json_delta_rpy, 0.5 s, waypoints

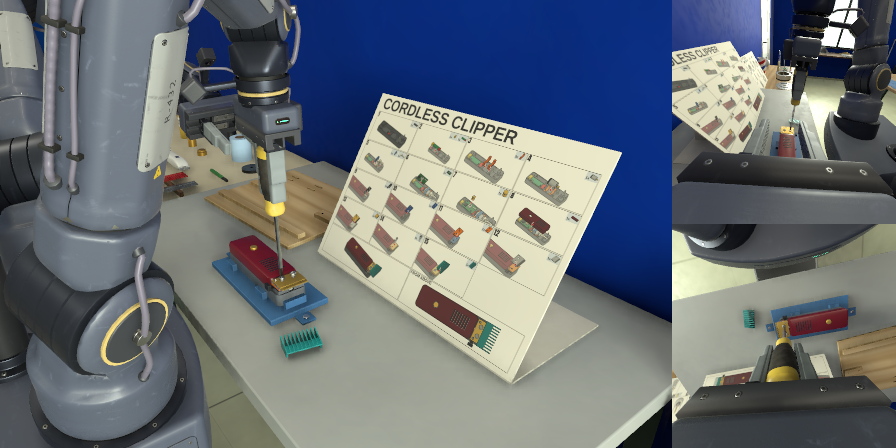R 322 -60 196, 1 0 -100, 11 99 0, 29. L 355 103 215, 0 -97 -26, -100 0 0, 42. Base. Camera 17 -665 469, 50 74 -44, 82 -57 -3

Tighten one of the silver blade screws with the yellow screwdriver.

{"right": {"position": {"x": 0.6, "y": -0.7, "z": -6.0}, "rotation": {"roll": -0.1, "pitch": 0.2, "yaw": 16.1}, "grip": 0.11}, "left": {"position": {"x": 0.0, "y": 0.2, "z": 0.0}}}
